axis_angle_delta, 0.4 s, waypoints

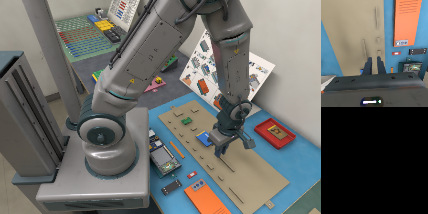R 423 47 895, 0 0 -100, -87 -49 0, 14. Base. Camera 194 -393 1523, 3 74 -68, 100 -4 0

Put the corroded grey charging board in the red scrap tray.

position: -0.2 0.0 0.1; rotation: 0.02 -0.95 0.32 0.2
base: -8.2 0.0 0.0
